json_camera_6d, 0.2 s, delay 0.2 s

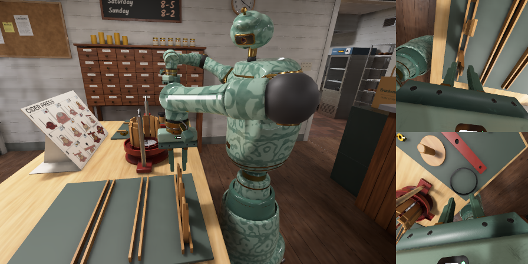R -152 -208 1130, -2 94 35, 48 -29 82, 34. L -61 107 598, -1 94 35, -98 5 -17, 26. Base. Camera 442, 2 -93 -36
{"right": {"position": [-0.152, -0.208, 1.130], "rotation": [-0.874, -0.185, 0.449, 0.485, -0.293, 0.824], "gripper": 0.034}, "left": {"position": [-0.061, 0.107, 0.598], "rotation": [0.177, 0.346, -0.921, -0.984, 0.050, -0.171], "gripper": 0.026}, "base": [0.000, 0.000, 0.000]}

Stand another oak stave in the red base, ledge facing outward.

{"right": {"position": [-0.152, -0.208, 1.131], "rotation": [-0.874, -0.185, 0.449, 0.485, -0.293, 0.824], "gripper": 0.034}, "left": {"position": [-0.061, 0.107, 0.599], "rotation": [0.177, 0.347, -0.921, -0.984, 0.048, -0.171], "gripper": 0.000}, "base": [0.000, 0.000, 0.000]}
